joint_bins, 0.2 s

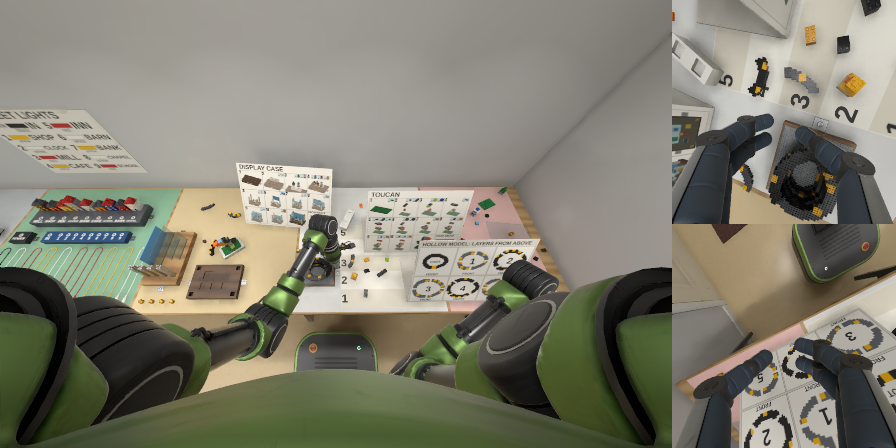R joints 52 -13 131 -34 -94 -129, 223 -500 237, 0 0 -100, 38 93 0, 24, tips 0 -21 146, 12 20 147, -12 20 147. L joints -24 8 85 23 -108 34, 468 -3 93, 27 -15 -95, -95 -17 -25, 24, tips 0 21 146, 12 -20 146, -12 -20 147. Torso joints 769. Base. Head 0 59. Camera 100 -1 960, 51 0 -86, 0 -100 0

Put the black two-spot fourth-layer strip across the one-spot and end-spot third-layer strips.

128 128 128 128 128 128 49 128 128 128 128 128 128 128 128 128 120 132 124 96 126 79 49 128 128 128 128 128 128 128 128 128 128 128 128 128 128 128
